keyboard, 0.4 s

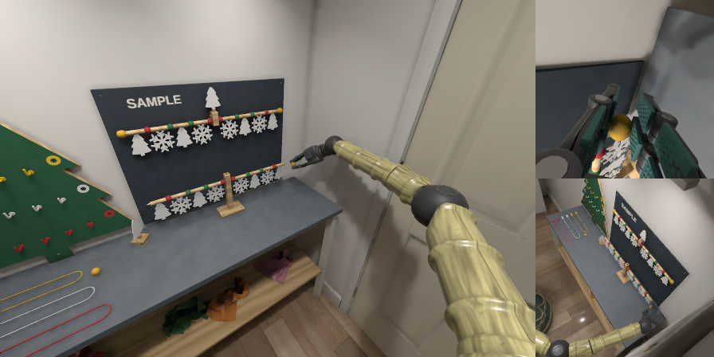R 150 484 987, -66 61 44, 30 75 -59, 23. Base. Head -6 30. Camera 653, 0 50 86, 100 0 0

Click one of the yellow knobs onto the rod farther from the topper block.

> a10 w25 i2 q2 l1 x12
